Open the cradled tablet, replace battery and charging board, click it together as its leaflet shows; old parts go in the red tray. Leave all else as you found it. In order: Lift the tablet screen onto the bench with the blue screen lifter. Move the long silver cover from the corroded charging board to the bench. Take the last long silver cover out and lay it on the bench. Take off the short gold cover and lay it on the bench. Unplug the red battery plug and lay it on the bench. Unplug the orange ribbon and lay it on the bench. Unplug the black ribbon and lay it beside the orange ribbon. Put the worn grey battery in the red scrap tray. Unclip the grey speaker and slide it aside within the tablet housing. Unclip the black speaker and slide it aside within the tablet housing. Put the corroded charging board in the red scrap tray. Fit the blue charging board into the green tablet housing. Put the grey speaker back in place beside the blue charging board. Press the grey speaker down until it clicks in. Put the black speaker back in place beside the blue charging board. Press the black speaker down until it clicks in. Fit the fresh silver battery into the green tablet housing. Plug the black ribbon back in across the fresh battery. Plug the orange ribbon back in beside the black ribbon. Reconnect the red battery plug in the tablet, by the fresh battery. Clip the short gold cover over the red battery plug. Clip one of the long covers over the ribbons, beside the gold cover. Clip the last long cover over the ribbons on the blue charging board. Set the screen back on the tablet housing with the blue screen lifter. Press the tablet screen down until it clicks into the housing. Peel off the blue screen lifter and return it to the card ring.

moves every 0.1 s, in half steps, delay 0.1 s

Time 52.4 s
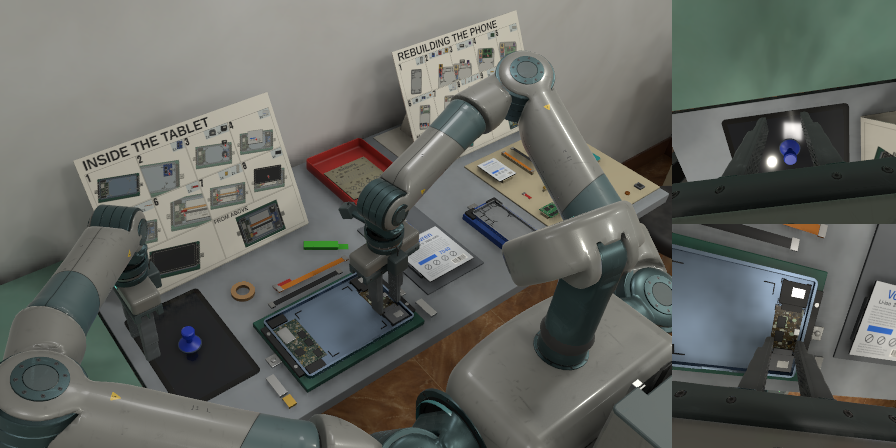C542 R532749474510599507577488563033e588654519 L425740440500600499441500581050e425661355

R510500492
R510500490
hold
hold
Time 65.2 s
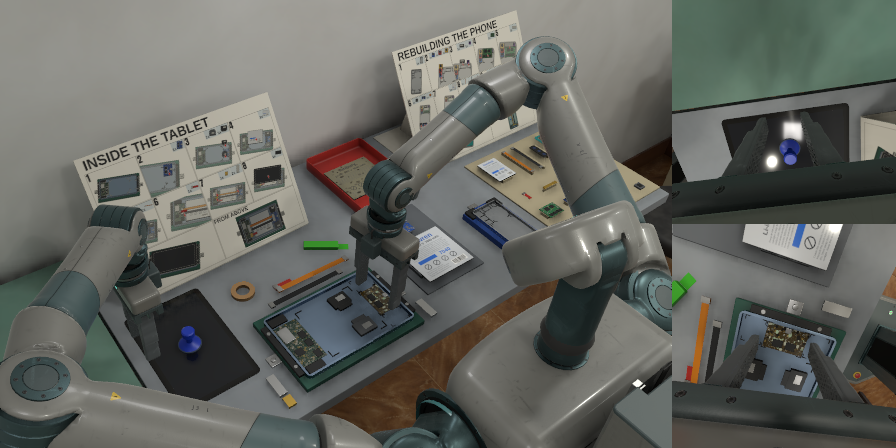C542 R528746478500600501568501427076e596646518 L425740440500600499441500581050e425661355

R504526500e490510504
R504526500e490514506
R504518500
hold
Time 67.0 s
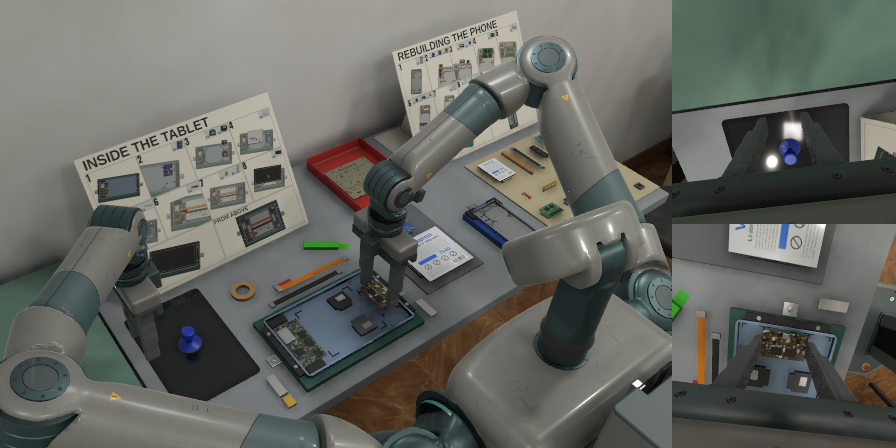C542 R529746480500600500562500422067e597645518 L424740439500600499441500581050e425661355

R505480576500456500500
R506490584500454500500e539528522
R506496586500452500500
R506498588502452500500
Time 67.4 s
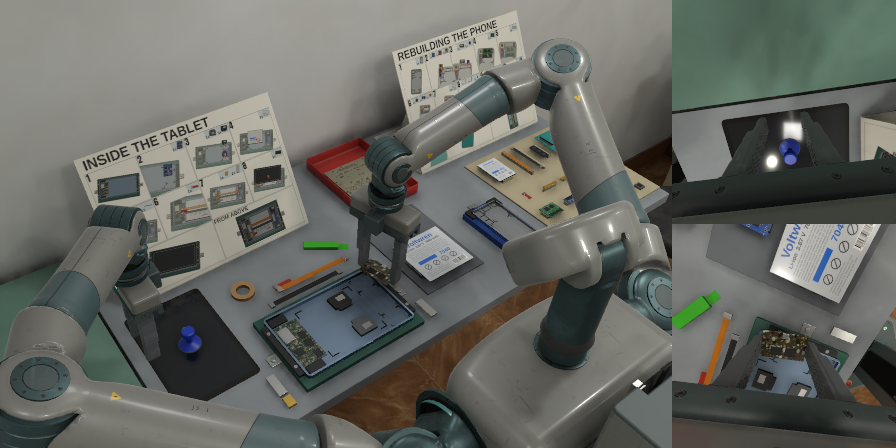C542 R529742491500600500579500439067e605649521 L425740440500600499441500581050e425661355

R506498588502452500500
R506498588502452500500
R504498586500452500500
R504500586500452500500
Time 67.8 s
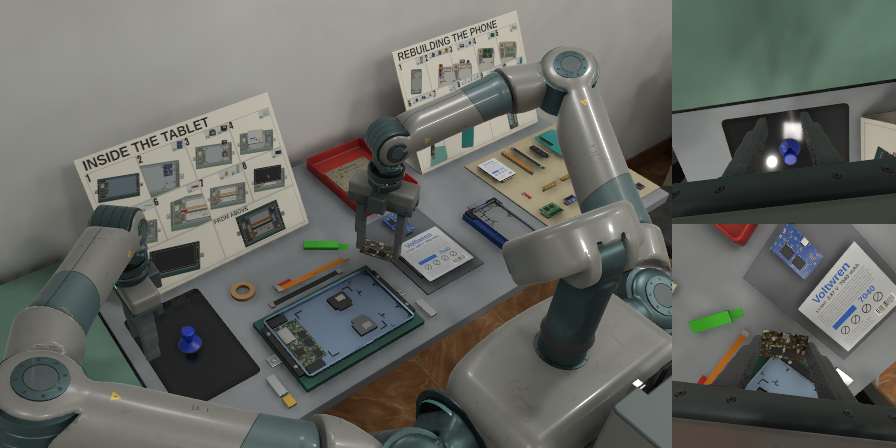C542 R530742506500600500593500464067e610654525 L425740440500600499441500581050e425661355

R504500588502452500500e513528513
R506500588502452500500e512524511
R506498588502452500500
R506498586502452500500
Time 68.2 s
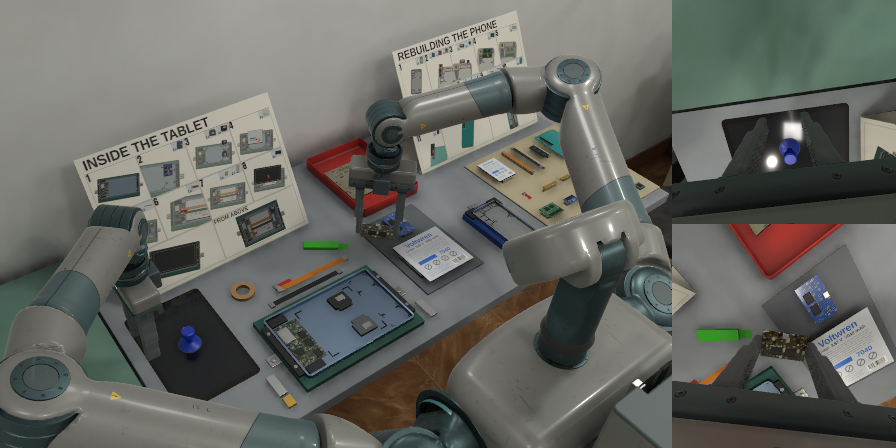C542 R530742521500600500600500491067e613659527 L425740440500600499441500581050e425661355

R506498586502452500500
R504498586502452500500
R504498586500452500500
R504500586500452500500
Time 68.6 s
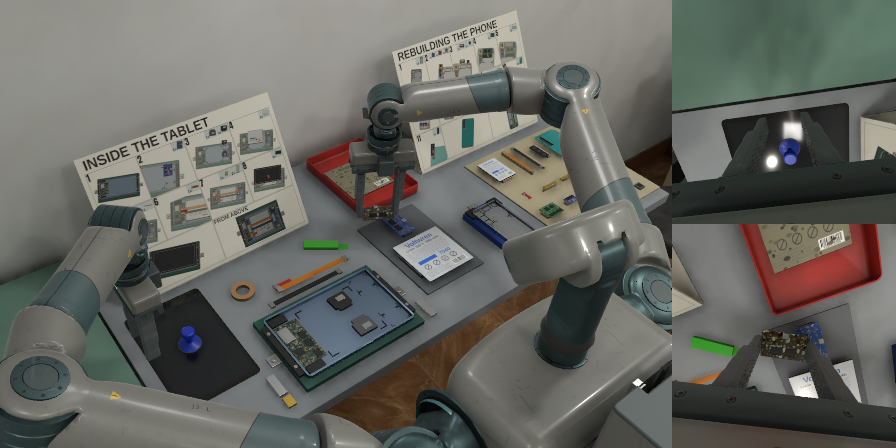C542 R530742535500600500598500519067e615663528 L425740440500600499441500581050e425661355

R506500586502452500500
R506500584502454502500
R505502574502458502500
R503508558502466500500
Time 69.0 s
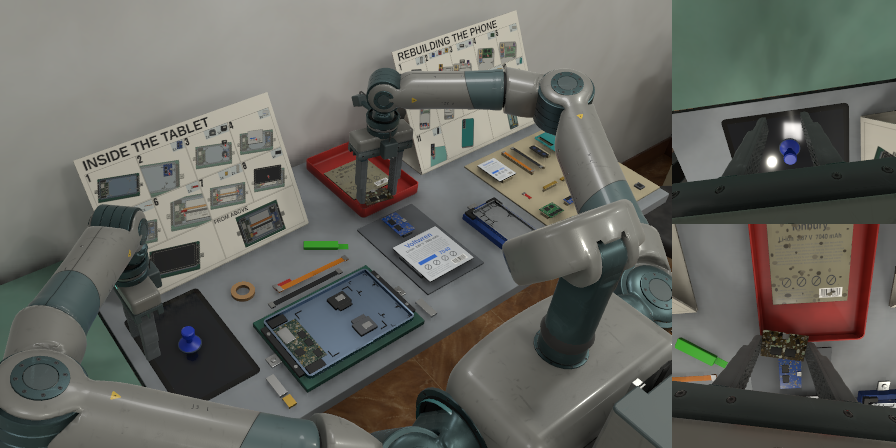C542 R530742550500600499589500545067e613668530 L425740440500600499441500581050e425661355

R502512536502476500500
R501508518
hold
hold
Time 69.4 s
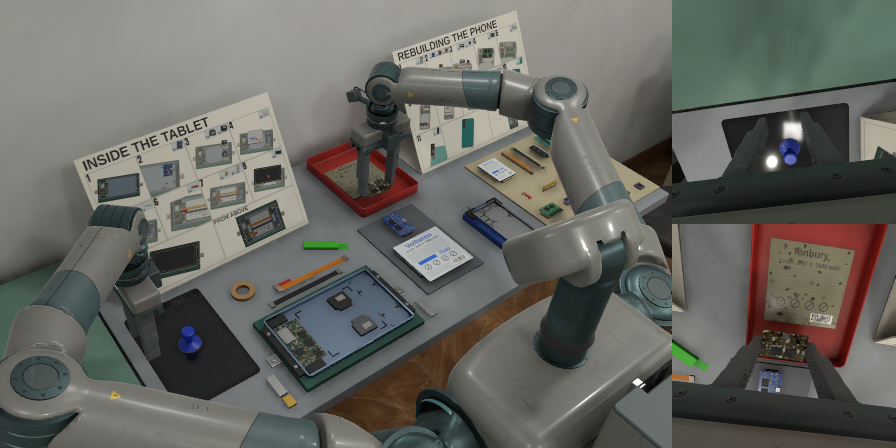C542 R531744558500600500581500559067e612671530 L425740440500600499441500581050e425661355

hold
R504514502e492504500
R504528502
R504540502
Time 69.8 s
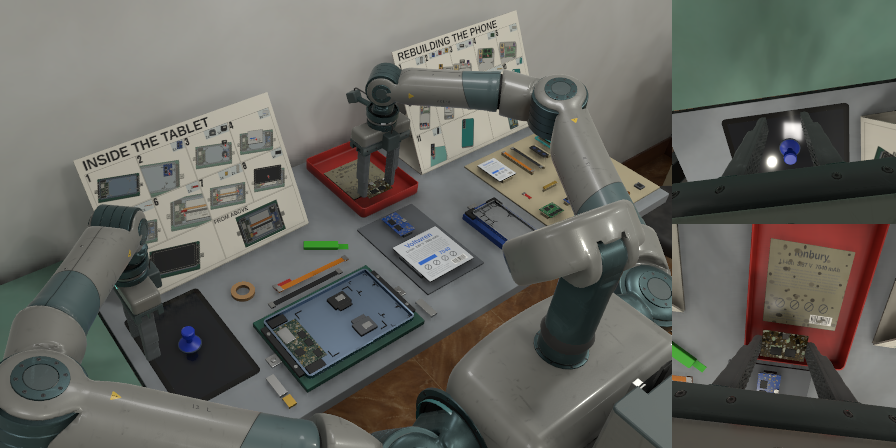C542 R531745558500600500581500559067e612671530 L425740440500600499441500581050e425661355

R504542500
R502536500
R502526500
R502514498
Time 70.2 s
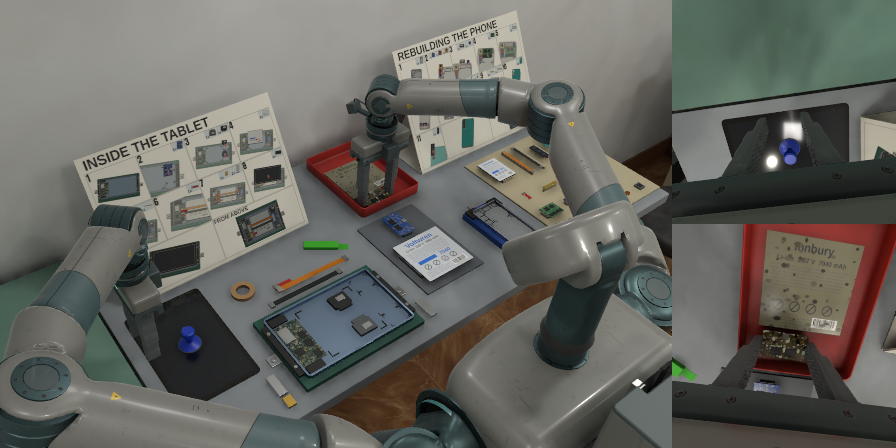C542 R531752558500600500581500559067e611674531 L425740440500600499441500581050e425661355

R502506498
hold
hold
R502498498500500500511
hold
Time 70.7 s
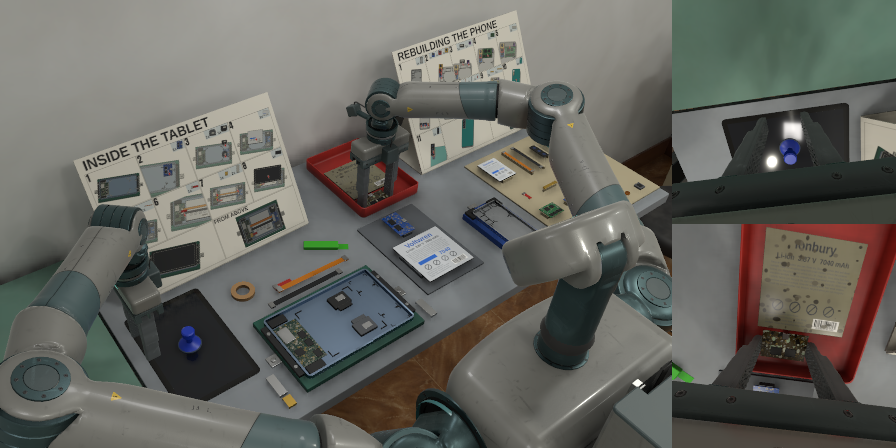C542 R531753558500600500581500559067e612675531 L425740440500600499441500581050e425661355

hold
R502498500
R502482500
R502456500
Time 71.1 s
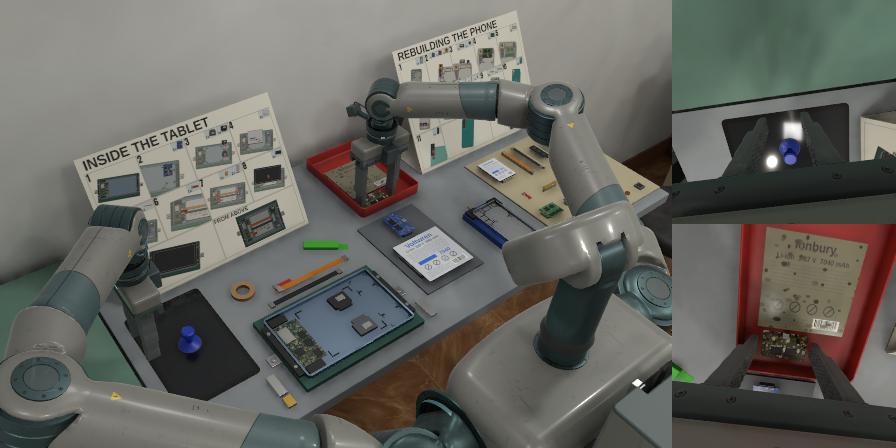C542 R531753558500600500581500559078e612675531 L425740440500600499441500581050e425661355

R502440496500506500500
R504448492500520500500
R507464488500532500500
R511480484500542500500
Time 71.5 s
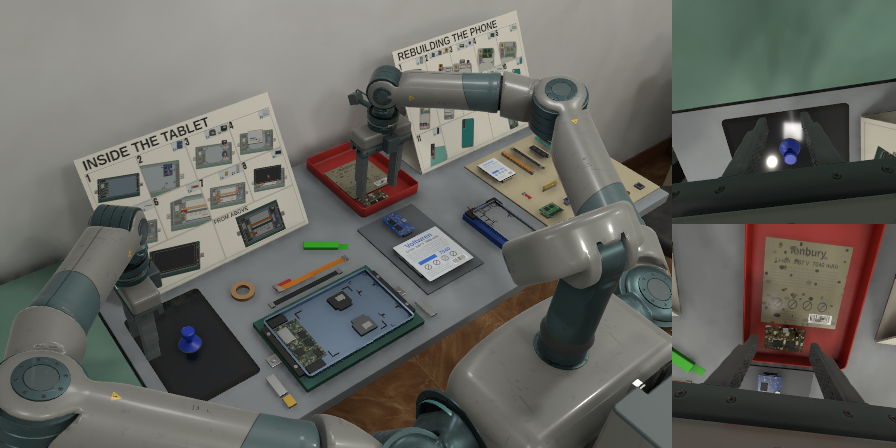C542 R531745558500600500584500554078e612671530 L425740440500600499441500581050e425661355

R513486479500546500500e508480496
R513490475500548500500
R513492473500548500500
R515496473500548500500
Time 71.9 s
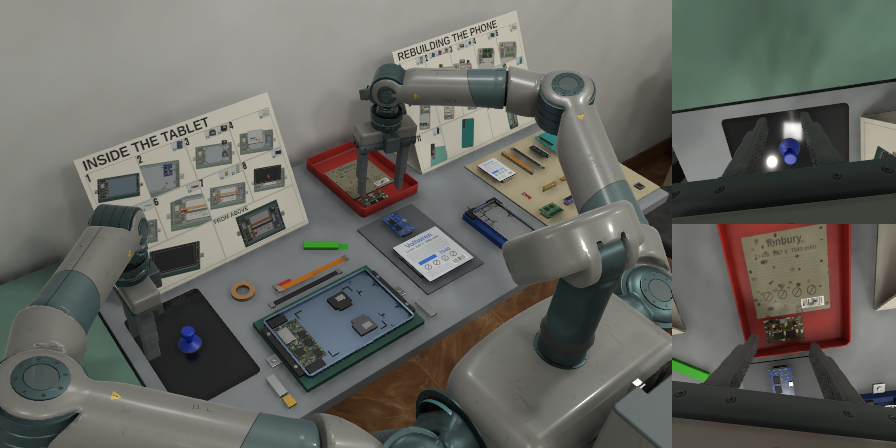C542 R533743554500600500595500530078e614668530 L425740440500600499441500581050e425661355

R515496473500548500500
R515498473500548500500
R515498473498548500500
R515498473498548500500
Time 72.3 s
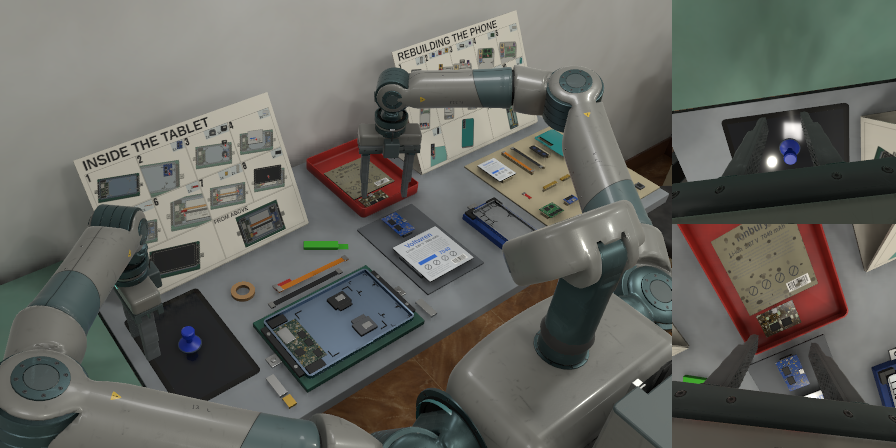C542 R535743550500600501600500503078e617666529 L425740440500600499441500581050e425661355

R513496475500548500500
R513498473500546500500
R513498473500546500500e510488496
R515498473500548500500e510488496
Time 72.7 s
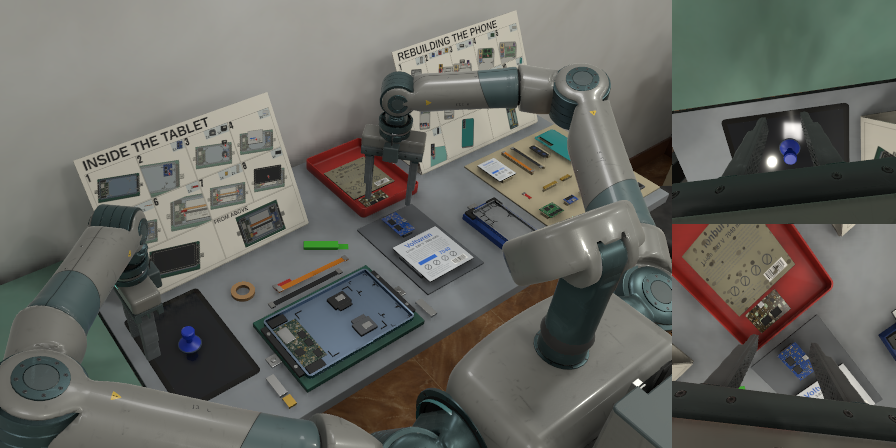C542 R537743546500600500597500475078e620664529 L425740440500600499441500581050e425661355

R515496473500548500500e512484495
R515496473500548502500e510488496
R515498473498548502500e510488496
R515498473498548500500
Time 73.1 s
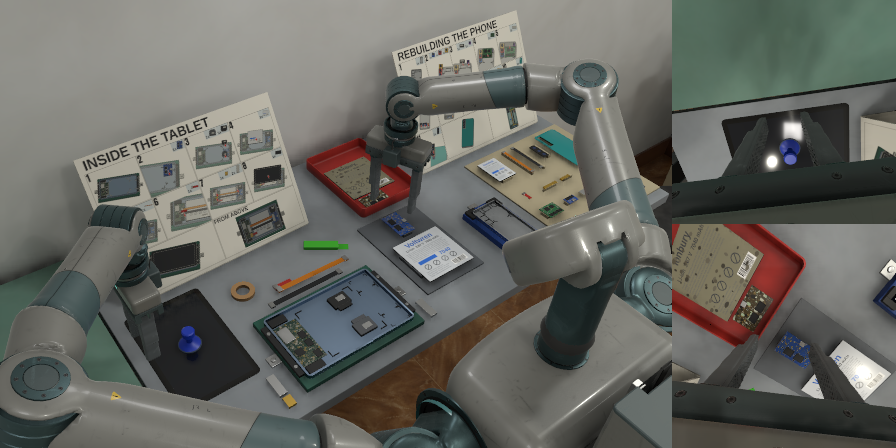C542 R539742541500600501586500449078e622661528 L425740440500600499441500581050e425661355

R515498473500546500500
R513498473500546500500
R511498476500540500500
R511496480500534500500
